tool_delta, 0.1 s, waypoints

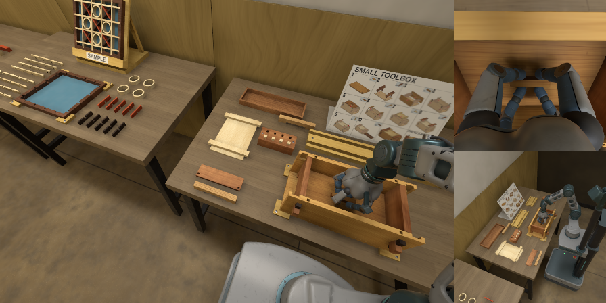R 407 663 281, -1 100 0, -39 -1 92, 31, tips 0 -25 155, 26 0 156, 0 25 156, -25 0 156. Base. Head 22 54. Camera 1543, 0 81 59, 100 0 0

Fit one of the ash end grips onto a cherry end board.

R501500430501499500508t500496501i504500500m500504501r496500501 B500500500 E498500
